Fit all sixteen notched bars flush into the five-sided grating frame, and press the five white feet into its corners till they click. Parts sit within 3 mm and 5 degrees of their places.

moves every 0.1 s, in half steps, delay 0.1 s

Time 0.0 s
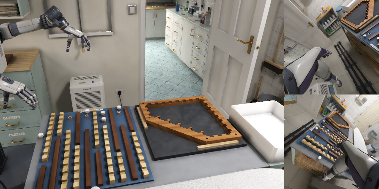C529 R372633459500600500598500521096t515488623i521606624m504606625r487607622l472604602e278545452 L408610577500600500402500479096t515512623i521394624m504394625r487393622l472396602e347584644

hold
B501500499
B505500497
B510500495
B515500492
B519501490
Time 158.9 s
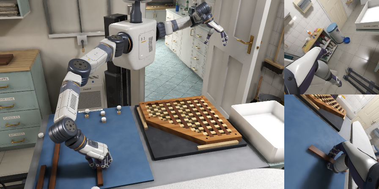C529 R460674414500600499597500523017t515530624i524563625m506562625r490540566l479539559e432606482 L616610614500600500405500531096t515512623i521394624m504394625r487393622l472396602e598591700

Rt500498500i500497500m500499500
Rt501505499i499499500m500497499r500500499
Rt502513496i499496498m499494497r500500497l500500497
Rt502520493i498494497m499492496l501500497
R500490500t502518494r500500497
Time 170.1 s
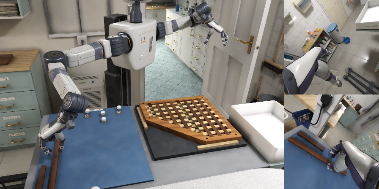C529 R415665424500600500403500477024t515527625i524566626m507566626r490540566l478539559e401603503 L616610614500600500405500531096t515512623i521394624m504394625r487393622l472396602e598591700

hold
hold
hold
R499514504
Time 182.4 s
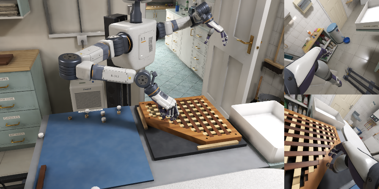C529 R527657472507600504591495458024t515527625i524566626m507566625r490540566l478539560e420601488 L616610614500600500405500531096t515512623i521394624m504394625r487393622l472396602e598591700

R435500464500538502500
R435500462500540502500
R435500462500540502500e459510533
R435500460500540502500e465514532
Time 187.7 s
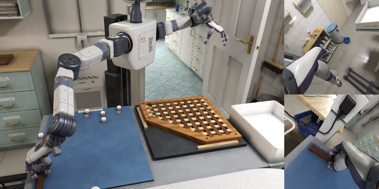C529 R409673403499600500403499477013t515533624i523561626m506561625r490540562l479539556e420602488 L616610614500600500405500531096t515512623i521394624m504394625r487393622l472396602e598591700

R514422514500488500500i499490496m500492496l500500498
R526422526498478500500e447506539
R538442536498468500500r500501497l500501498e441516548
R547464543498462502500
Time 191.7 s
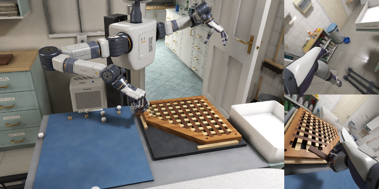C529 R501654488517598494597482481013t515533624i524561625m507561624r490543556l478541551e392602514 L616610614500600500405500531096t515512623i521394624m504394625r487393622l472396602e598591700

R549506543498458498500
R547510541500460498500
R545518539500462498500
R536526533498470498500
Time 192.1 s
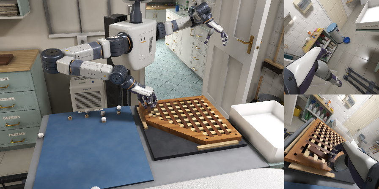C529 R511656497519598498598481510013t515533624i524561625m507561624r490543556l478541551e400602504 L616610614500600500405500531096t515512623i521394624m504394625r487393622l472396602e598591700

R524534523498480498500
R512530512500490498500
hold
hold
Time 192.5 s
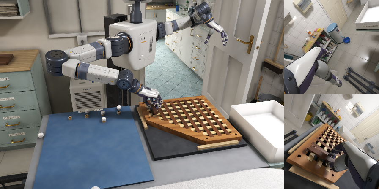C529 R516662501520598500595480522013t515533624i524561625m507561624r490543556l478541551e404602500 L616610614500600500405500531096t515512623i521394624m504394625r487393622l472396602e598591700

R500500500
hold
hold
R500506498502500502500
R500510498505502503500
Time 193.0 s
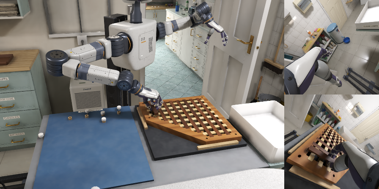C529 R516662501520598501595480522013t515533624i524561625m507561624r490543556l478541551e404602500 L616610614500600500405500531096t515512623i521394624m504394625r487393622l472396602e598591700

R500512500
R500508500
R501506504
R499504506502500502500
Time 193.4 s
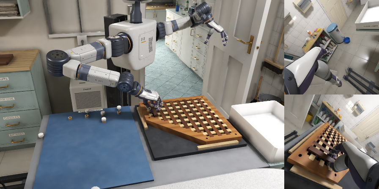C529 R516664501519598502596481521013t515533624i524561625m507561624r490543556l478541551e405602499 L616610614500600500405500531096t515512623i521394624m504394625r487393622l472396602e598591700

R499504504506500501500
R500504500508500501500
R500504498
R498502498
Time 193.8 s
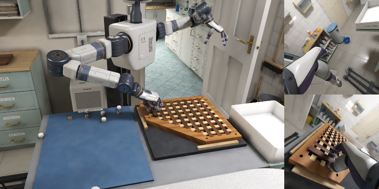C529 R515665502518598506596481520013t515533624i523561625m507561624r490543556l478541551e405602499 L616610614500600500405500531096t515512623i521394624m504394625r487393622l472396602e598591700

R496502499499500504500
R495502497499500506500
R500502498498500512500
R502502500495500519500
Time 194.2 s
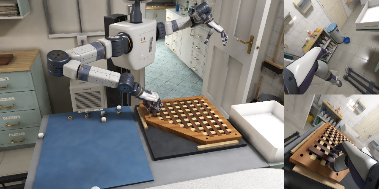C529 R515665501516599506597484520013t515534624i524561625m507562624r490543556l478541551e405602498 L616610614500600500405500531096t515512623i521394624m504394625r487393622l472396602e598591700

R504502501495500521500
R506502501499500518500
R504502499500500510500
hold
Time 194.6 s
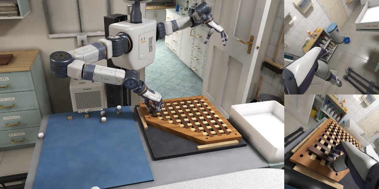C529 R515665501502600503598497521013t515533624i524561625m507561624r490543556l478541551e410601494 L616610614500600500405500531096t515512623i521394624m504394625r487393622l472396602e598591700

hold
R502504500498500500500
R502504500496500501500
R502504500496500499500
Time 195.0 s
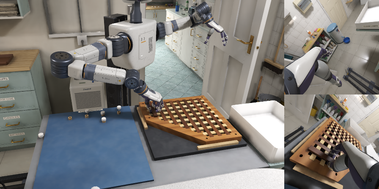C529 R515665501502600502598498521013t515533624i524561625m507561624r490543556l478541551e411601494 L616610614500600500405500531096t515512623i521394624m504394625r487393622l472396602e598591700

R500502500496500499500
hold
hold
Rt502514495i499493498m499494498
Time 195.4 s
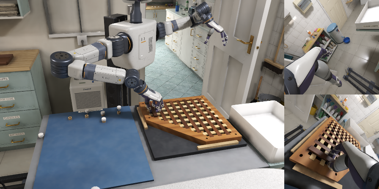C529 R515665501502600500598498521013t515533624i524561625m507561624r490543556l478541551e411601494 L616610614500600500405500531096t515512623i521394624m504394625r487393622l472396602e598591700

Rt501505499i500498500m500498500
Rt500499500i500501500m500501500
Rt500497500i500503500m500503500
Rt500495500i500505500m500506500
Rt500490500i500509500m500510501r500498504l500500503
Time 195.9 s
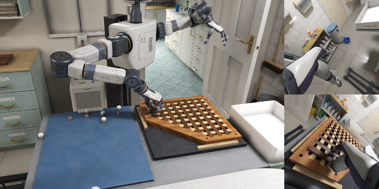C529 R515665501502600500598498521016t515532624i524562625m507563624r490543556l478541551e411601494 L616610614500600500405500531096t515512623i521394624m504394625r487393622l472396602e598591700

Rt500489500i500506500m500511501r500499503l500499503
Rt500488500i500504500m500510501r500498507l501498506
Rt500488501m500507501r500499504
Rt500488501r500500504l500500503
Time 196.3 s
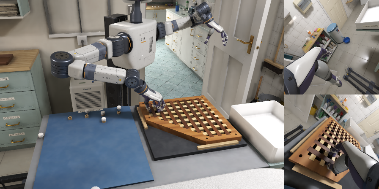C529 R516665501503600500598497521028t515528623i524570625m507573625r490542560l478540555e411601494 L616610614500600500405500531096t515512623i521394624m504394625r487393622l472396602e598591700

Rt500487502r500500502l500500502
Rm499501501r500500502
R496498501t499486502m499500501r500500502
R492484499500502500500t499486502m500495500r500500502l501500501
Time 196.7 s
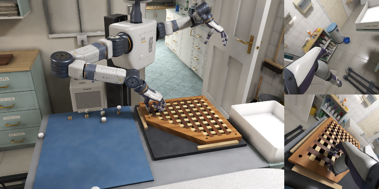C529 R516665501503600500598497521032t515527623i524570625m506576625r490541564l478539558e411601494 L616610614500600500405500531096t515512623i521394624m504394625r487393622l472396602e598591700

R485468496r500499501
R462462490500506500500t500502500m501496499r500499501
R433466486500512502500t501508500m500498500e433506563
R408478482500516502500t501509500e415516588
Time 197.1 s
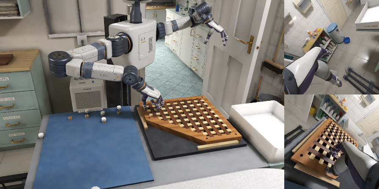C529 R511659500502600500598498517041t514515625i524570625m507571625r490540566l479539559e403602501 L616610614500600500405500531096t515512623i521394624m504394625r487393622l472396602e598591700

R398490480500518502500e415514601
R392500481500518502500e422506610
R392502483500518502500e433506614
R394500484500518502500e445510614
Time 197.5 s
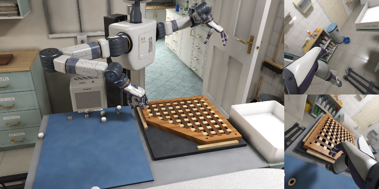C529 R490657496502600499600498505033t515523625i524570625m506571626r490540566l479539559e387604523 L616610614500600500405500531096t515512623i521394624m504394625r487393622l472396602e598591700

R392500485500518502500
R391500487502518502500
R391504489502518502500
R404514493500516502500
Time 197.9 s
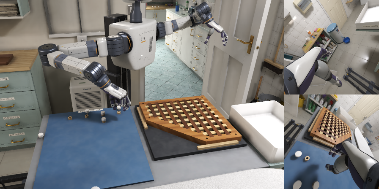C529 R468657493501600500600499492033t515523625i524570625m506571626r490540566l479539559e379605546 L616610614500600500405500531096t515512623i521394624m504394625r487393622l472396602e598591700

R420528494500514502500e491510570
R447536496500510502500e497512543
R473536498e499514520
R491524497
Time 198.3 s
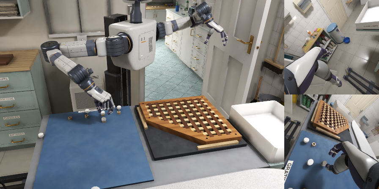C529 R453662492500600500599500483033t515523625i524570625m506571626r490540566l479539559e378607556 L616610614500600500405500531096t515512623i521394624m504394625r487393622l472396602e598591700

hold
hold
hold
R500512502
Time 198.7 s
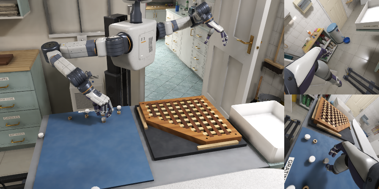C529 R453665492500600500599500483033t515523625i524570625m506571626r490540566l479539559e378608556 L616610614500600500405500531096t515512623i521394624m504394625r487393622l472396602e598591700

R500526502e499484494
R500534502e498472490
R500530502t500506500i500495501m500494500e499462484
R500520500t500512500i500489501m500488500e500470486
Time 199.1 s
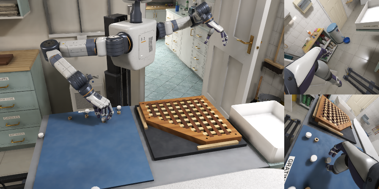C529 R453670492500600500599500484031t515524625i524570625m506570626r490540566l479539559e378603554 L616610614500600500405500531096t515512623i521394624m504394625r487393622l472396602e598591700

R498510500t500510500i500491500m500491500e500478490
R500502500t500506499i500496499m500497499e499488496
Rt501512496i499495497m500495497r500500497l500500498e500496498
Rt501518494i498492497m500492496
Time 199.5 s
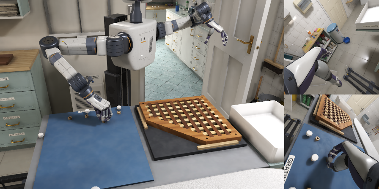C529 R453671492500600500599500483015t515532624i524562625m506562625r490540565l479539559e378600553 L616610614500600500405500531096t515512623i521394624m504394625r487393622l472396602e598591700

Rr500500497l501500497
Ri499491498m499491497r500500497
R500490500l501501498
R500470500r500500497l500500498
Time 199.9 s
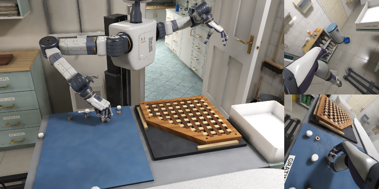C529 R453671492500600500599500483013t515533624i524561625m506561625r490540562l479540556e378600553 L616610614500600500405500531096t515512623i521394624m504394625r487393622l472396602e598591700

R508446499500502500500m500492497r500500497l500500498
R521426495500504500500
R549428488500508498500r500501497l500501498
R578446481499512496500e507484444
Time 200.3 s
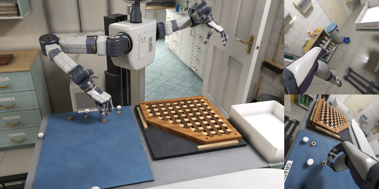C529 R457658491500600499598500481013t515533624i524561626m506561625r490540559l479540553e378595552 L616610614500600500405500531096t515512623i521394624m504394625r487393622l472396602e598591700

R601468476499514494500
R609486473497516494500t502516494r500501499l500501498
R611498472497516492500
R613500474497516492500e543500388
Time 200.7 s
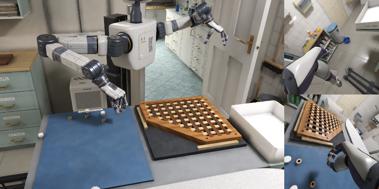C529 R479654486504600498595496470013t515533624i524561626m506561625r490542557l478541551e383592532 L616610614500600500405500531096t515512623i521394624m504394625r487393622l472396602e598591700

R612500476497516492500i498492497r500501499e549516391
R611500474495518493500e560524391
R611500472495518493500
R611500472497518492500
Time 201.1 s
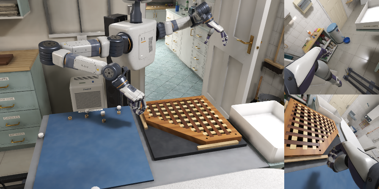C529 R499654482507600496592491461013t515533624i524561625m506561625r490542556l478541551e392595515 L616610614500600500405500531096t515512623i521394624m504394625r487393622l472396602e598591700

R611500474497516494500
R613498474495518495500
R613498474495518495500
R611500474495518495500
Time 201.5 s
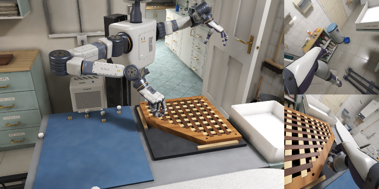C529 R525654476511599492585487449013t515533624i524561625m506561625r490542556l478541551e416600491 L616610614500600500405500531096t515512623i521394624m504394625r487393622l472396602e598591700

R610500476495516495500
R610500476495516493500
R610500476495516493500e613514460
R610502476495518495500
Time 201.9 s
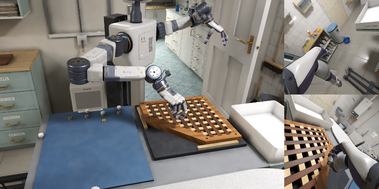C529 R545654471514598489579482441013t515533624i524561625m506561625r490542556l478541551e433604482 L616610614500600500405500531096t515512623i521394624m504394625r487393622l472396602e598591700

R611500474495518495500
R612500476495516495500
R612500476495516495500
R612500476495518495500e622508503
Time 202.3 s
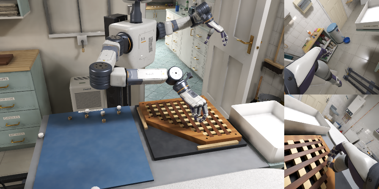C529 R571654466516597484570477432013t515533624i524561625m506561625r490542556l478541551e463607477 L616610614500600500405500531096t515512623i521394624m504394625r487393622l472396602e598591700

R610502476495518495500e619508511
R612502476493516495500e619508520
R606508477493516497500e614512528
R600516478495516497500e609514535
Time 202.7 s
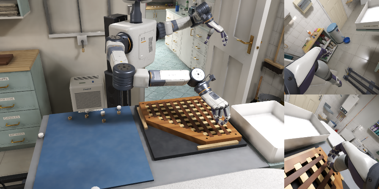C529 R593654461516596479561473425013t515533624i524561625m506561625r490542556l478541551e487609481 L616610614500600500405500531096t515512623i521394624m504394625r487393622l472396602e598591700

R578528483495512497500e582516533
R547536489495506497500
R519530491
R503518495
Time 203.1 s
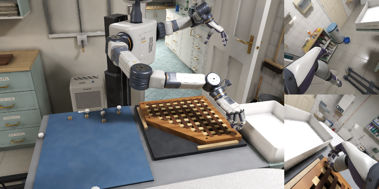C529 R605660459517596476556471422013t515533624i524561625m506561625r490542556l478541551e499612486 L616610614500600500405500531096t515512623i521394624m504394625r487393622l472396602e598591700

hold
hold
hold
hold
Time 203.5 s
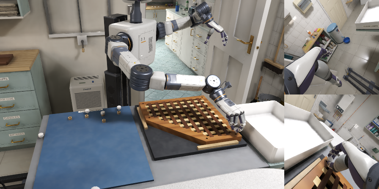C529 R605661459517596476556470422013t515533624i524561625m506561625r490542556l478541551e500613486 L616610614500600500405500531096t515512623i521394624m504394625r487393622l472396602e598591700

R498504498500502500500
R498510498
R500512500
R500510500
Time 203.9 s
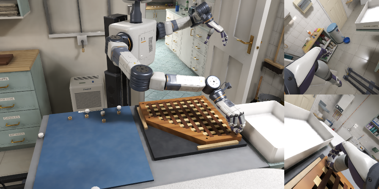C529 R605662459517596476555470422013t515533624i524561625m506561625r490542556l478541551e500613486 L616610614500600500405500531096t515512623i521394624m504394625r487393622l472396602e598591700

R498508502
hold
R498502502502500502500
R498500502507500505500
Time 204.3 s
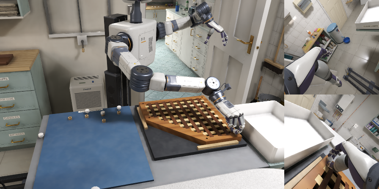C529 R605663459517596476555470422013t515533624i524561625m506561625r490542556l478541551e500614486 L616610614500600500405500531096t515512623i521394624m504394625r487393622l472396602e598591700

R502500498516500510500
R505502493525500518500
R507502491530500522500t502515495m500491495r499501500
R509504491529500520500
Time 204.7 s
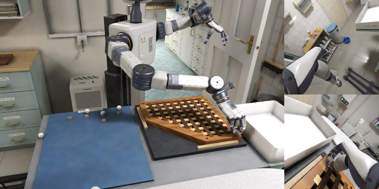C529 R605664458506599490557489419013t516534624i524562625m506561625r490543556l478541551e504612488 L616610614500600500405500531096t515512623i521394624m504394625r487393622l472396602e598591700

R507506493521500515500
hold
R500500500502500502500
hold
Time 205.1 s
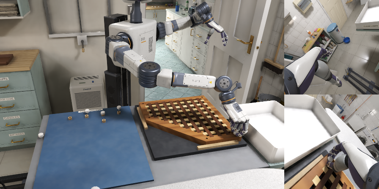C529 R605665458499600500558500418013t516533624i524562625m507561624r489543556l478541551e509611491 L616610614500600500405500531096t515512623i521394624m504394625r487393622l472396602e598591700

hold
Rt501512497i499494498m499494498
Rt500504499i500498499m500498499
Rt500499500i500501500m500501500
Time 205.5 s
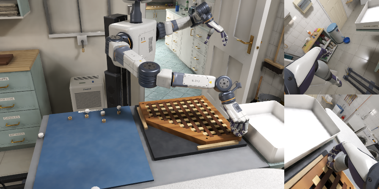C529 R605665458500600500558500418014t516533624i524562625m506561625r489543556l478541551e509611491 L616610614500600500405500531096t515512623i521394624m504394625r487393622l472396602e598591700

Rt500497500i500503500m501503500
Rt500495500i500505500m500505500
Rt500492500i500507500m500507500r500498503l500499504
Rt500494500m500506500r500499503l500499503
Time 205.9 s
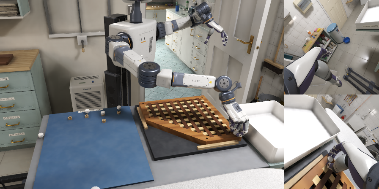C529 R605665458500600500558500418022t516529624i524566625m507565625r489543556l478541551e509611491 L616610614500600500405500531096t515512623i521394624m504394625r487393622l472396602e598591700

Ri500503500r500498507l501498506
R500496498t499499500r500500504l501500503
R500484498i500499500r500500504l500500503
R502474498r500500502l500500502
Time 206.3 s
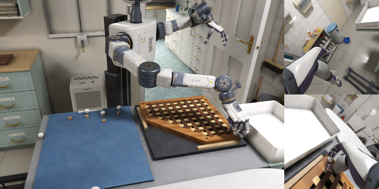C529 R605664457499600500558500418031t515524624i524570625m507570625r490541563l478540557e509611491 L616610614500600500405500531096t515512623i521394624m504394625r487393622l472396602e598591700

R510478488r500500502
R519490477
R520504473r500500501l501500501
R515514479r500499501
